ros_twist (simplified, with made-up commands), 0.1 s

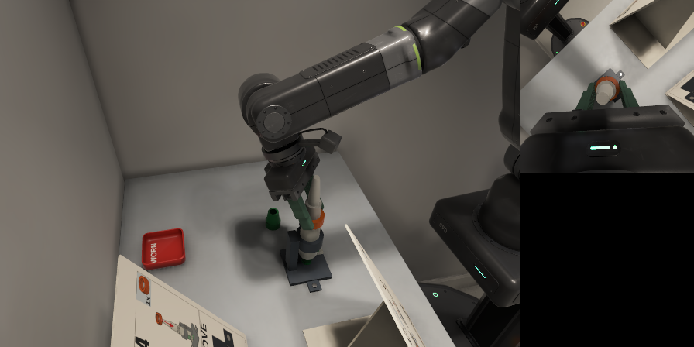R 539 -27 149, -32 27 -91, 65 76 0, 43. Camera 752 417 652, -20 -74 -65, -97 26 0

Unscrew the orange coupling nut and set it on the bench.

twist: {linear: {x: 0.000, y: 0.000, z: 0.001}, angular: {x: 0.00, y: 0.00, z: 1.91}}
gripper: {position: 0.033}
